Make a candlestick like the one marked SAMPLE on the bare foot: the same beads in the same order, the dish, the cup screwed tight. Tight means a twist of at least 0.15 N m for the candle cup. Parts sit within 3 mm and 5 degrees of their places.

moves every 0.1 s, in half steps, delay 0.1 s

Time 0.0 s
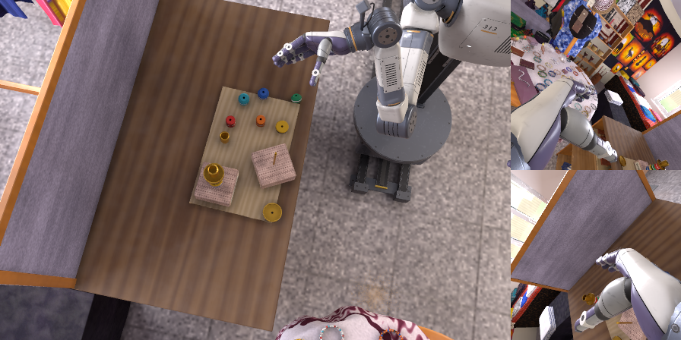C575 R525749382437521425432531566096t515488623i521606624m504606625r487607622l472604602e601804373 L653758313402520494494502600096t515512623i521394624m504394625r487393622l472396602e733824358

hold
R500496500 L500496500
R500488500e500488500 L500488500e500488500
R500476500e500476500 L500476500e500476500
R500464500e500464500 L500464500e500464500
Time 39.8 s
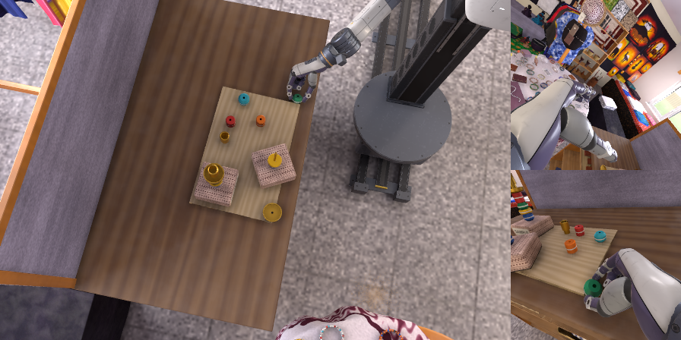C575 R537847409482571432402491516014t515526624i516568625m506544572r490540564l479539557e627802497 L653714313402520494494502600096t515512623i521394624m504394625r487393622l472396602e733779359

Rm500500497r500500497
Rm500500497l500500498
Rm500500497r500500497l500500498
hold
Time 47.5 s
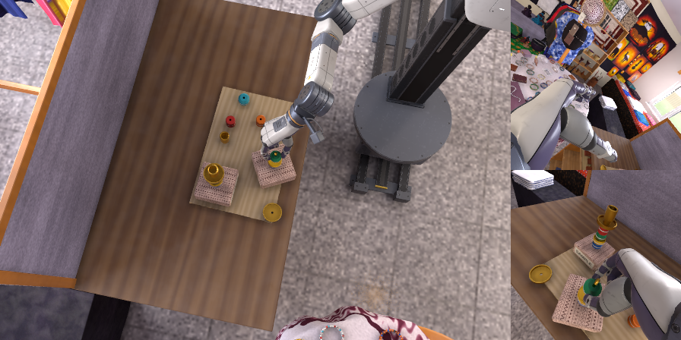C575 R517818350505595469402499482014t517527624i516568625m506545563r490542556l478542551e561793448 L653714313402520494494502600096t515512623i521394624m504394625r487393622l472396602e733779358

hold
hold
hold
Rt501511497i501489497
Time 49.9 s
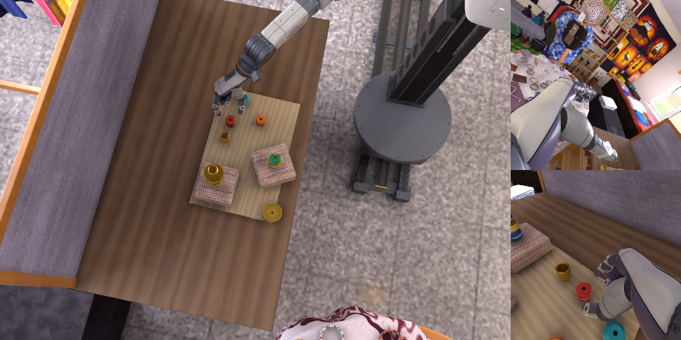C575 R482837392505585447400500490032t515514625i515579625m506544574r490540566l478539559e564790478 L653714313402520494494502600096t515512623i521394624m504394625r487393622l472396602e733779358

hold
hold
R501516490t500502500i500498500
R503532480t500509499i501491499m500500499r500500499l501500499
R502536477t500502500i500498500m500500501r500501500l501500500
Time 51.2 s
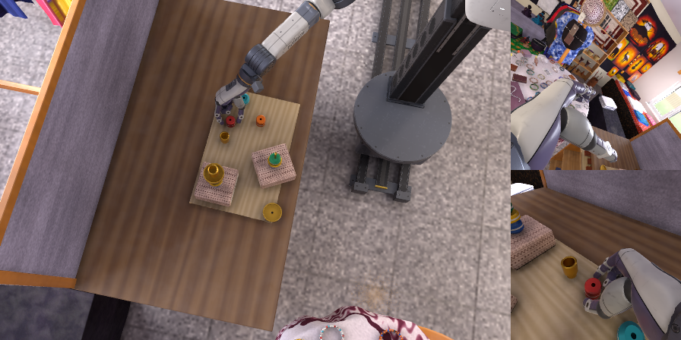C575 R483844388505585447400500490023t515520625i515574626m506544574r490541566l478539560e565793472 L653714313402520494494502600096t515512623i521394624m504394625r487393622l472396602e733779358

Rt500507500i500494500
Rt500506500i500494500
Rt500503500i500494500
Rt500505499i500495499
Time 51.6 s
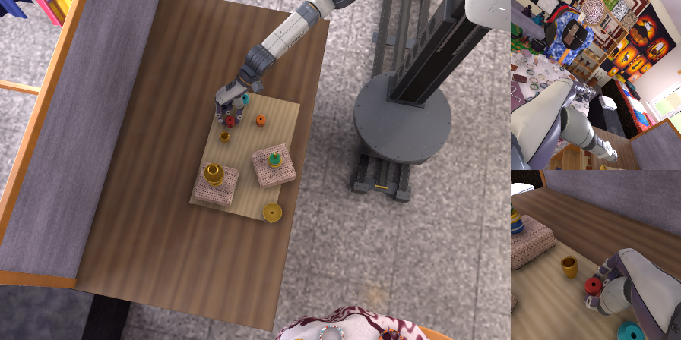C575 R483844388505585447400500490014t515527625i515568626m506544574r490541566l478539560e565793472 L653714313402520494494502600096t515512623i521394624m504394625r487393622l472396602e733779358

Rt501513496i502488496m500500497r500500498l501500498
Rt502521493i503481493r500500497
Rt502522492i503479492m500500497l501500497
R500500500t502522493i503478493m500500497r500500497
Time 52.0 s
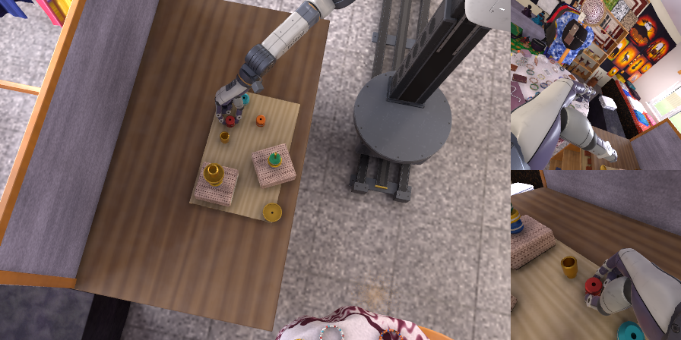C575 R483844388505585447400500490011t515529624i515566625m506544572r490541565l479539558e565793472 L653714313402520494494502600096t515512623i521394624m504394625r487393622l472396602e733779358

Rm500500497r500500497l500500497
Rm500500497r500500497
Rm500500497r500500497l500500498
R501498498t503522493m500500497r500500497l500501498
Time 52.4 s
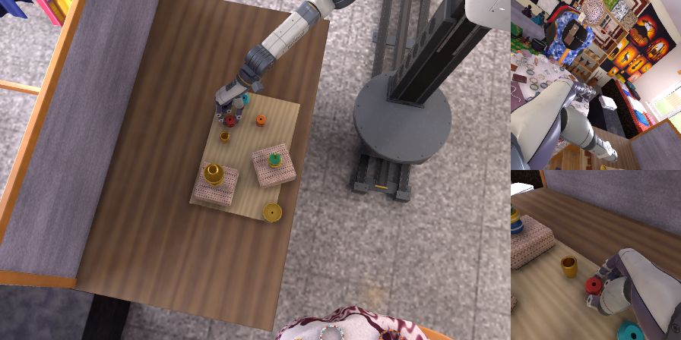C575 R483844388505585447400500490011t514529624i515566625m507544569r490540561l479539555e565793472 L653714313402520494494502600096t515512623i521394624m504394625r487393622l472396602e733779358

R506482494500502500500
R513460488500506500500m500500497r500501498l500501498
R523436476500510500500
R533420467500512500500e506508494
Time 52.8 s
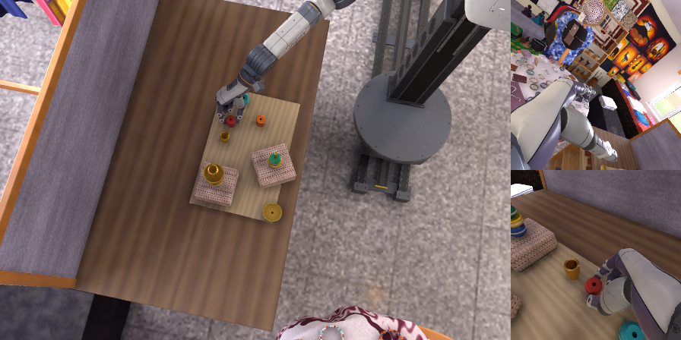C575 R485839386504585447400500493011t515529624i515566625m507544565r490541558l479541552e566794472 L652714313402520494494502600096t515512623i521394624m504394625r487393622l472396602e733779358

R540412459500514500500m500501498r499501499l500501499e505508485
R541414455500516500500e502508475
R545418450500516500500
R548422447500514500500r500501499
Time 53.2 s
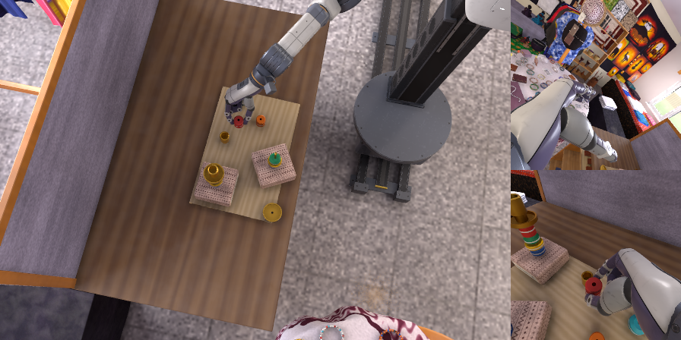C575 R492822378498585447400500504011t515529624i515566625m507545562r490542557l478542551e567796468 L653713313402520494494502600096t515512623i521394624m504394625r487393622l472396602e733779359

R552428444501514498500
R555432441501514498500
R559438436500514500500
R560446432500514500500
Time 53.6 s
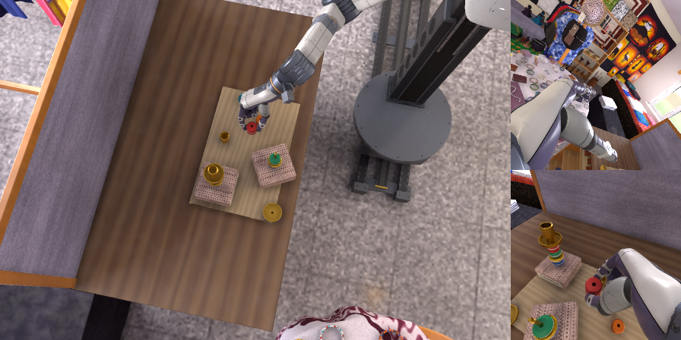C575 R503807366493585448401500514011t515529624i515566625m507545562r490542556l478542551e567798455 L653714313402520494494502600096t515512623i521394624m504394625r487393622l472396602e733779359

R563462431500514500500e501500424
R559480434500512500500e508502431
R545500450500510500500e514506450
R526512469
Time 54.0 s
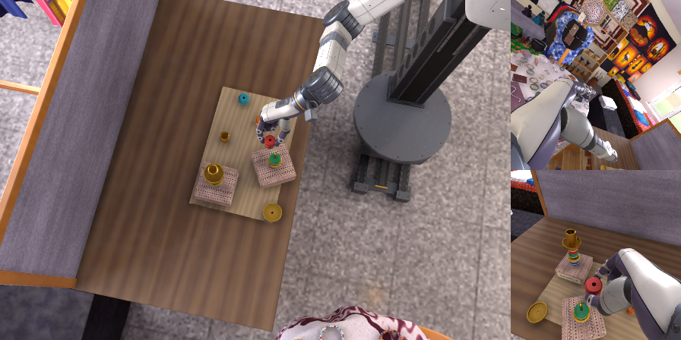C575 R515800353488585448403500524011t515529624i515566625m507545562r490542556l478542551e568798442 L653714313402520494494502600096t515512623i521394624m504394625r487393622l472396602e733779358

R511514487
hold
hold
R500500500
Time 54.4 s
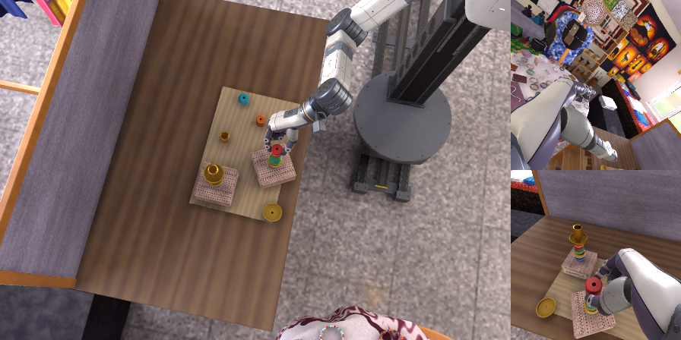C575 R517802350487585449403500525011t515529624i515566625m507545562r490542556l478542551e569799440 L653713313402520494494502600096t515512623i521394624m504394625r487393622l472396602e733779358

hold
R501502498500502500500
R502506501
R502510501
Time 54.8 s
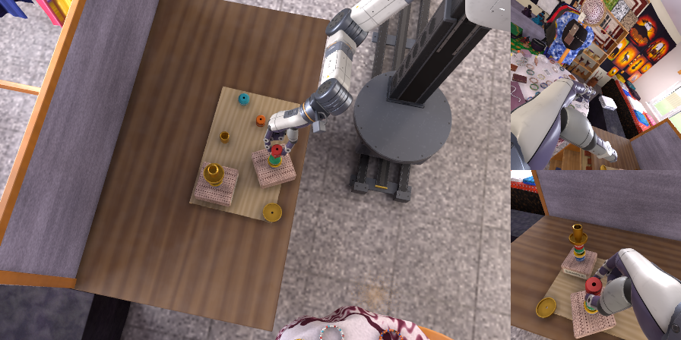C575 R517803350487585449403500526011t515529624i515566625m507545562r490542556l478542551e569799440 L653714313402520494494502600096t515512623i521394624m504394625r487393622l472396602e733779358

R502510501
R500510500
R500510500
hold
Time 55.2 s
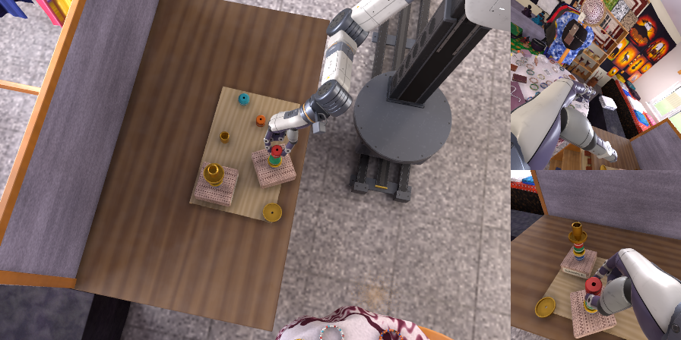C575 R517805350486585449403500526011t515529624i515566625m507545562r490542556l478542551e570800441 L653713313402520494494502600096t515512623i521394624m504394625r487393622l472396602e733779358

hold
hold
R502518501
R500536500
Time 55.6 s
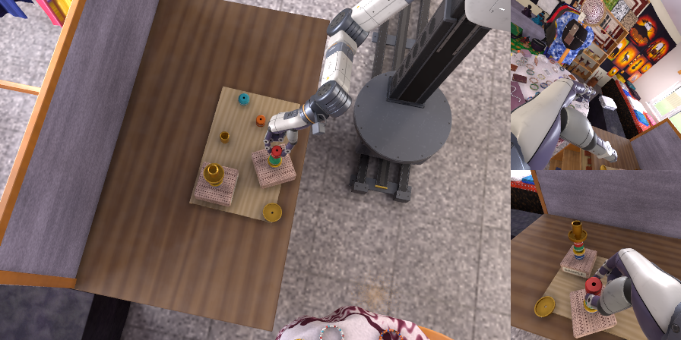C575 R517806350486585449403500526011t515529624i515566625m507545562r490542556l478542551e571800441 L653714313402520494494502600096t515512623i521394624m504394625r487393622l472396602e733779358

R500546500
R500542500
R502532501
R503520499
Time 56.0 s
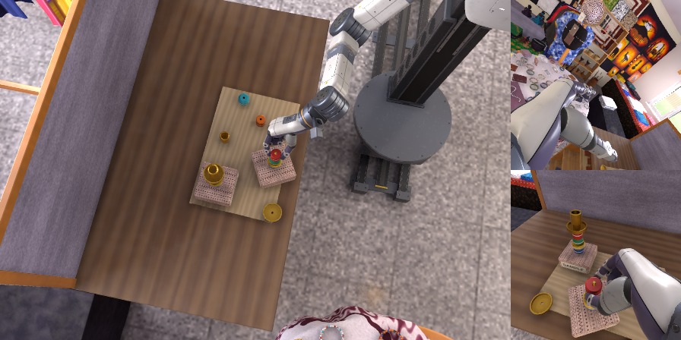C575 R517814350487585449403500526011t515529624i515566625m507545562r490542556l478542551e573802443 L653714313402520494494502600096t515512623i521394624m504394625r487393622l472396602e733779358

hold
hold
R500500500
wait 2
R502500501t501511497i502489497
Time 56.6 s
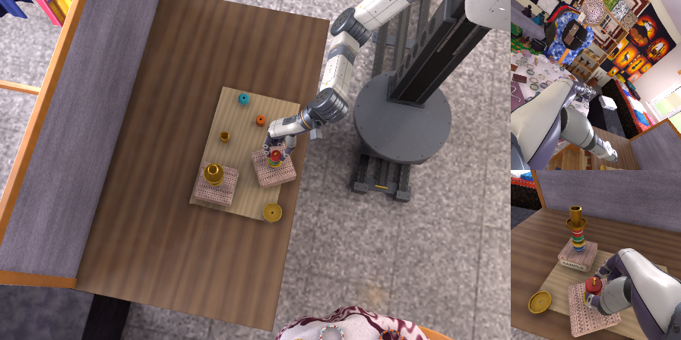C575 R517816350487585449403500526011t515529624i515566626m507545562r490542556l478542551e574802443 L653714313402520494494502600096t515512623i521394624m504394625r487393622l472396602e733779358

R501500503t500501500i500499500
R501498503t500498500i500502500
R503496503t500496500i500504500
R507482498500504500500t500489500i500509500m500499503r500499502l500499501e494496494
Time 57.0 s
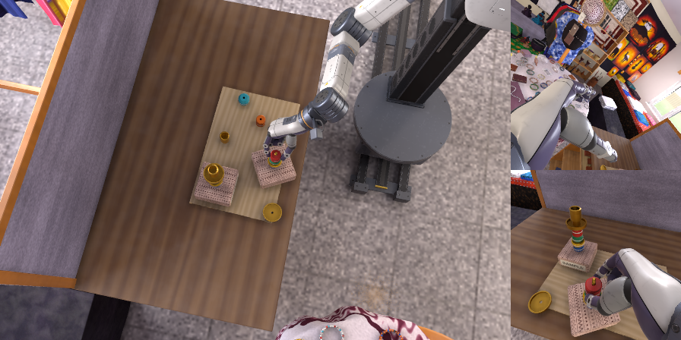C575 R518815350487585449403500526014t515527625i515569626m507545562r490542556l478542551e574803443 L653714313402520494494502600096t515512623i521394624m504394625r487393622l472396602e733779358

R510466489498508499500t500478500i500522499m500498507r500497503l500499504
R513454462498512499500t500476500i500522499m500498507r500498506l500499503
R516458436500516500500m500500506r500499504l501499505
R514490418499518502500m499501505r500500503l500500503
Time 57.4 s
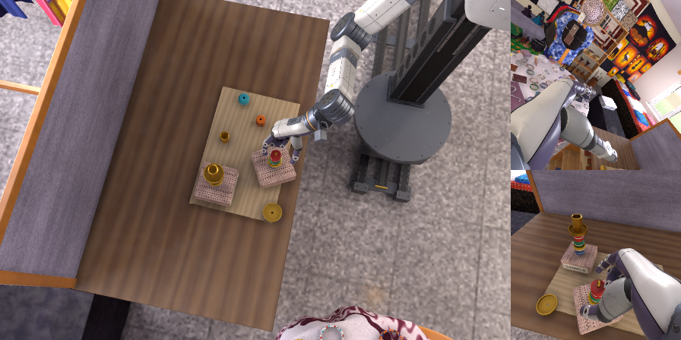C575 R520808344483584449406501533050t514503625i515593625m507543570r490540561l478540555e574801433 L653713313402520494494502600096t515512623i521394624m504394625r487393622l472396602e733779358

R511528415499518502500r500500502l500500503
R504560423497518501500i500500501m500500503r500500502l500500502
R499574436497520501500r500500502e527486435
R497586448497520501500r500500502e524484445
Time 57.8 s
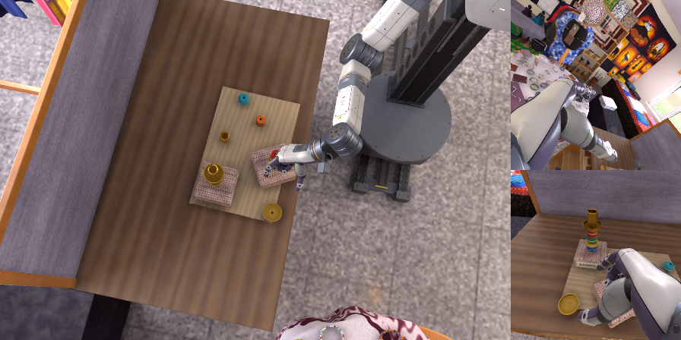C575 R521817328475584451411500546053t514500624i515594626m506543574r490540564l478540558e579798417 L653714313402520494494502600096t515512623i521394624m504394625r487393622l472396602e733779358

R495590454499520502500t501500500r500500502
R492590461499518502500l501499501
R492584468497516501500
R493566478498512499500
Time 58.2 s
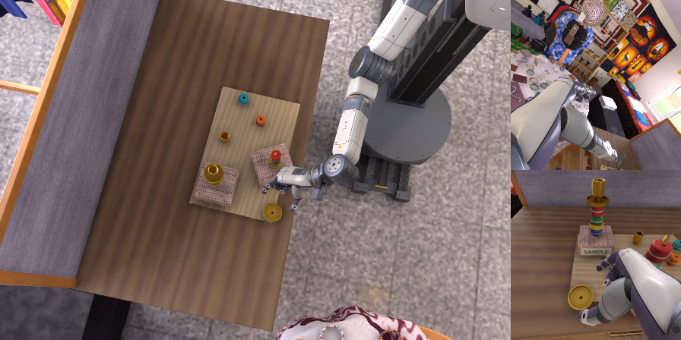C575 R519833320469583454417500556053t515500624i515594626m506543574r490540566l479539559e583795408 L653714313402520494494502600096t515512623i521394624m504394625r487393622l472396602e733779359

R496544488498508499500
R498520495
R500508500500502500500
hold
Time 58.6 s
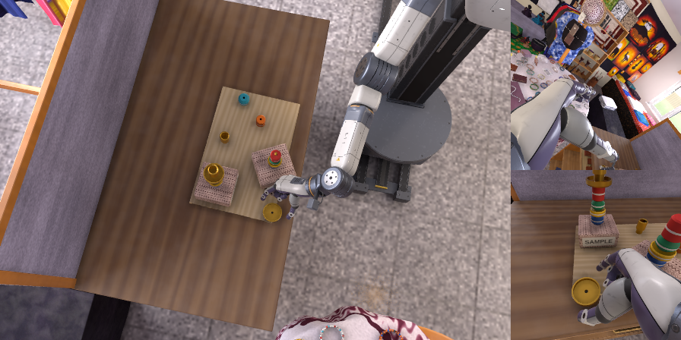C575 R519841318467583455420500560053t515500624i515594626m506543574r490540566l479539559e585791401 L653714313402520494494502600096t515512623i521394624m504394625r487393622l472396602e733779359

hold
hold
R498504499t500504500i501497500
R495506496
R494508494
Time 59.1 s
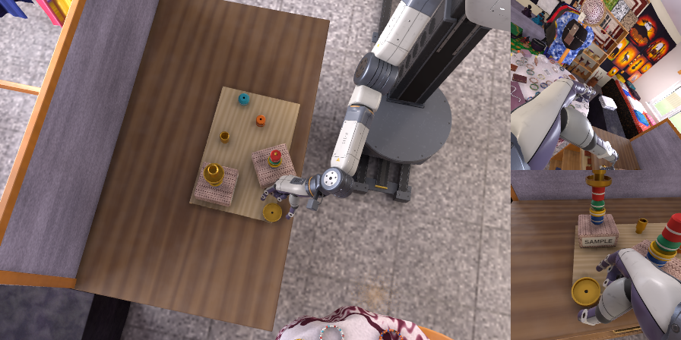C575 R518841318467583455420500560050t515502624i515592626m506543574r490540566l479539559e585790401 L653714313402520494494502600096t515512623i521394624m504394625r487393622l472396602e733779359

R496508492
R496508492t500509500i500493500m500500499r500501499l500500499
R494508494t500504500i500498500m499500500r500501500l500501500
R493510495t500511500i500490500m500500498r500501498l500500498
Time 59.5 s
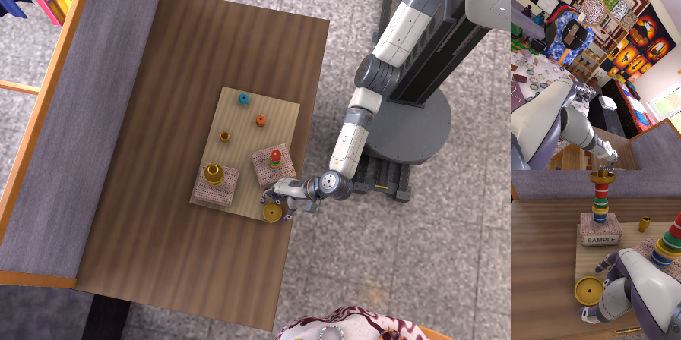C575 R517843316467583455420500560041t515509625i516586626m506543574r490540565l479539559e585788398 L653714313402520494494502600096t515512623i521394624m504394625r487393622l472396602e733779359

R494508494t500495500i500503500m500500501r500500501l500500501
R496510494m500500501
R498510495
R499510497
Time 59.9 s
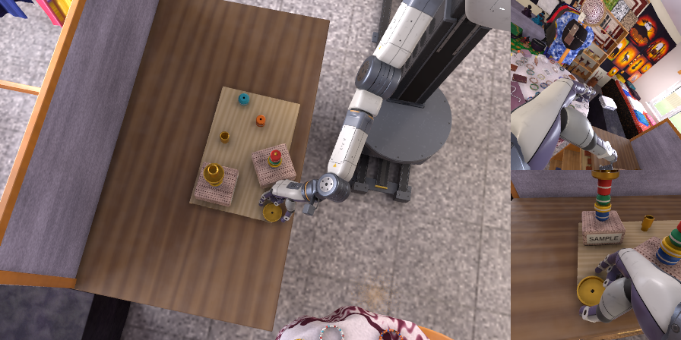C575 R516845315467583455420500560046t515505625i516589626m506543574r490540566l479539560e585785395 L653714313402520494494502600096t515512623i521394624m504394625r487393622l472396602e733779359

R498510499
R498510499
hold
hold
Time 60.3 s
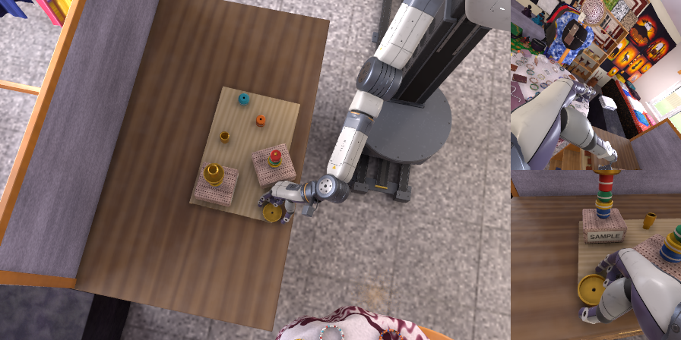C575 R516846315467583455420500560047t515504625i516590626m506543574r490540566l479539560e585783394 L653713313402520494494502600096t515512623i521394624m504394625r487393622l472396602e733779359

R500500500i499500499
hold
hold
hold
hold
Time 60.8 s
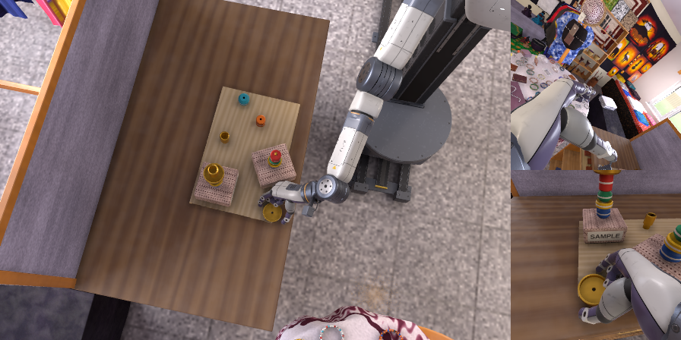C575 R516846315467583455420500560047t515504625i515590625m506543574r490540566l479539560e585783394 L653714313402520494494502600096t515512623i521394624m504394625r487393622l472396602e733779359

hold
Rt500504500i500493501
hold
Rt500504500i500494500
Rt500504500i500496500
Rt500504500i500496500
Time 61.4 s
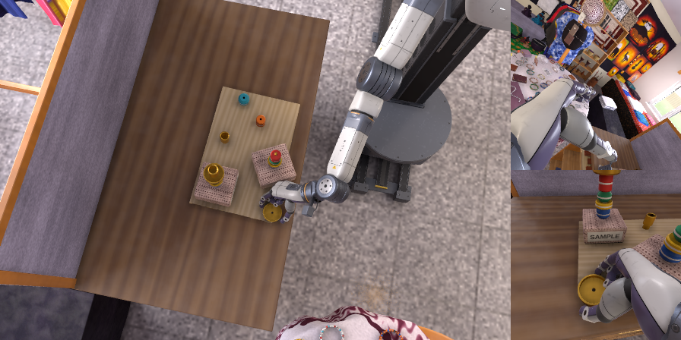C575 R516846315467583455420500560040t515508625i515583626m506543574r490540566l479539560e585783394 L653713313402520494494502600096t515512623i521394624m504394625r487393622l472396602e733779359

Ri500495500
Rt500504500
Ri500500499
Rt500502500i500497500
Rt501510499i501489499m500500498r500500498l500500498
Rt501517498i502480498m500500497r500500497l501500497
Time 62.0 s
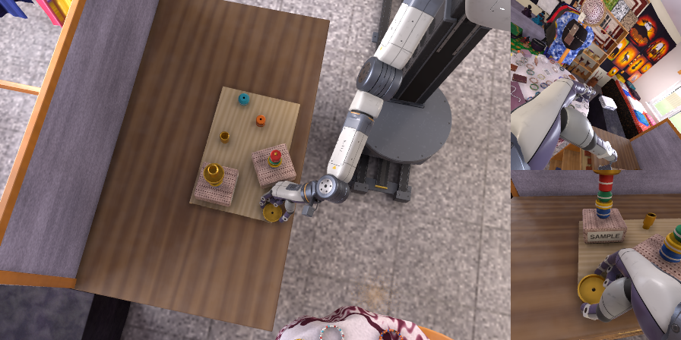C575 R516846315467583455420500560035t515512625i515581625m506543574r490540566l479539560e585783394 L653714313402520494494502600096t515512623i521394624m504394625r487393622l472396602e733779359

Rt501521497i502478496m500500497
Rt501522496i502476495m500500497r500500497l501501497
Rt501523496m500500497r500500497
Rm500500497r500500497l500500498
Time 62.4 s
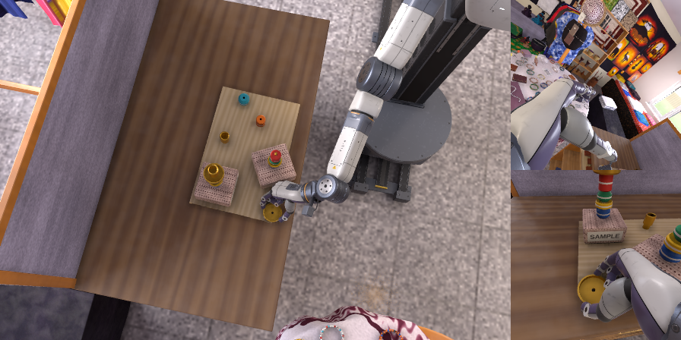C575 R516846315467583455420500560033t515513624i516579625m506543571r490540562l479540556e585783394 L653714313402520494494502600096t515512623i521394624m504394625r487393622l472396602e733779359

Rm500500497r500500497l500500498
hold
R500500500t502522496m500500497r500501497l500501498
R499484502500496500500
R501460504500494500500m501500497l500501498
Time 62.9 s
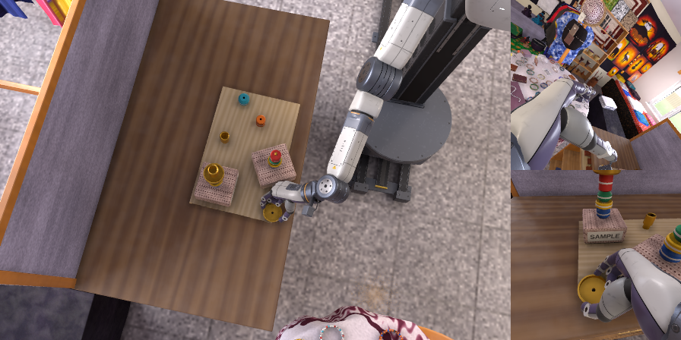C575 R516846315467583455420500560033t515513624i516579625m506544566r490541558l479541553e585783394 L653714313402520494494502600096t515512623i521394624m504394625r487393622l472396602e733779359

R500430511500488500500m500501498r499501498
R505408521500484500500
R505400534500482500500
R504398542498482499500
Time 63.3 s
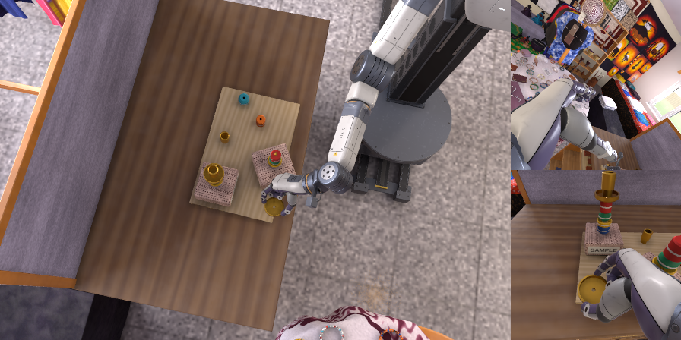C575 R517829319472583452414500551033t515513624i516579625m506544564r490542556l478541551e582793407 L653714313402520494494502600096t515512623i521394624m504394625r487393622l472396602e733779359

R504402550500482500500
R503406558500482500500e466518566
R501416568500482500500
R497422580500480500500
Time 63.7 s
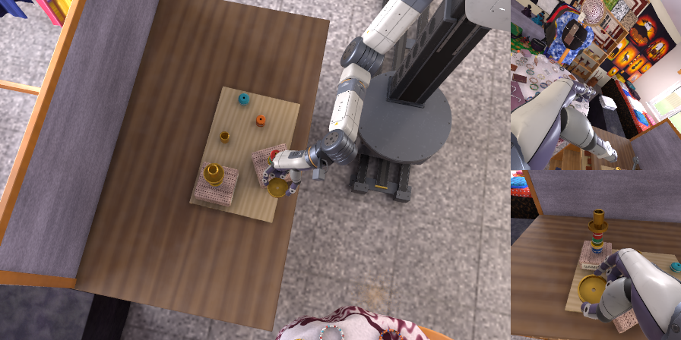C575 R518812329477583449409500541033t515513624i516579625m506544564r490542556l478541551e578797416 L653714313402520494494502600096t515512623i521394624m504394625r487393622l472396602e733779359

R495442587500480500500
R491464590500482500500
R492494571500486500500
R493514544500490500500e492506559
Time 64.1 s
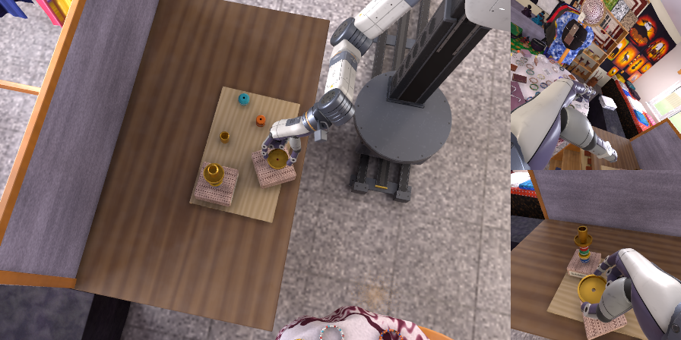C575 R517802346484583447404500529033t515513624i515579625m506544564r490542556l478541551e572800433 L653713313402520494494502600096t515512623i521394624m504394625r487393622l472396602e733779358

R497518520
hold
R500500500
hold
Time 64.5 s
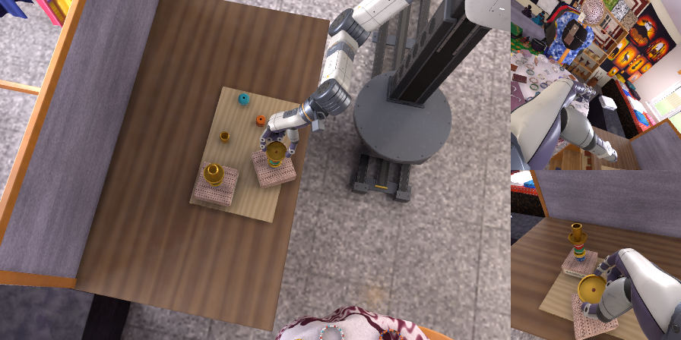C575 R517804350486583446403500526033t515513624i516579625m506544564r490542556l478541551e572801441 L653714313402520494494502600096t515512623i521394624m504394625r487393622l472396602e733779359

hold
R499502502
R501506503
R501510503
R502512501
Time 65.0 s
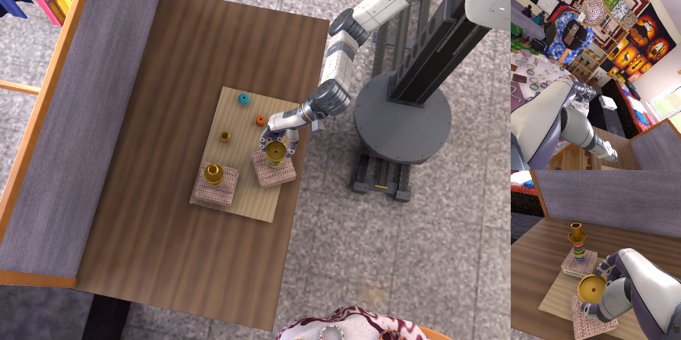C575 R517805350486583446403500526033t515513624i516579625m506544564r490542556l478541551e572801441 L653714313402520494494502600096t515512623i521394624m504394625r487393622l472396602e733779359

R500512500
R500512500
R500512500
R500512500
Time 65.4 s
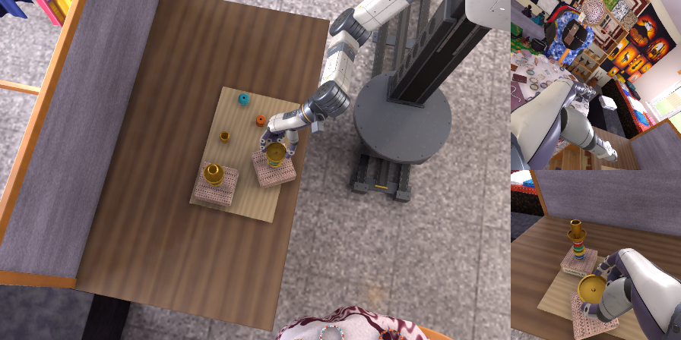C575 R517808350486583446403500526033t515513624i516579625m506544564r490542556l478541551e573802442 L653714313402520494494502600096t515512623i521394624m504394625r487393622l472396602e733779359

R500512500
R500510500
R500508500
R502506501
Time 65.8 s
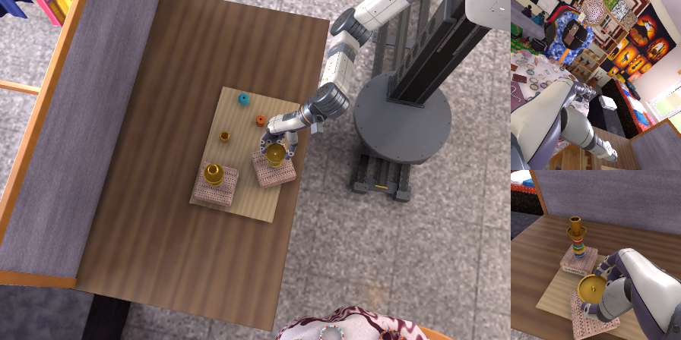C575 R517810350485583446403500526033t515513624i516579625m506544564r490542556l478541551e573802443 L653714313402520494494502600096t515512623i521394624m504394625r487393622l472396602e733779359

hold
R500504500
hold
Rt502519498i501481497m500501499r500501499
Rt500508499i500492499m500500499
R501504503t500499500i500501500m500499500r500499500
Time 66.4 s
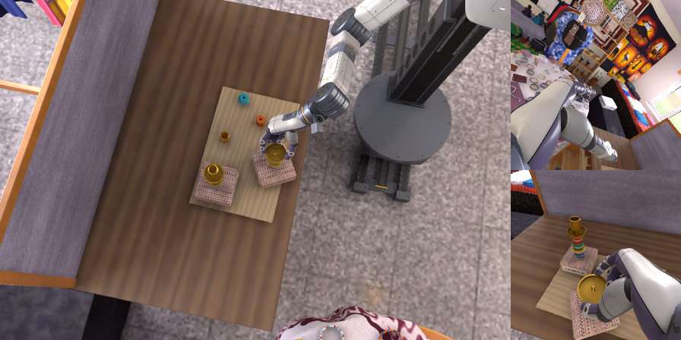C575 R517810350485583446403500526033t516513624i516579625m506545563r490542556l478541551e574802443 L653714313402520494494502600096t515512623i521394624m504394625r487393622l472396602e733779359

Rt499497500i500503500m500499501r500499500
R502502505t499496500i500504500
R504494518500502500500t499493500i500508500m500500504r500499502l500500502
R506488536500504500500t499495500i500506500m500500506r500499506l500499503
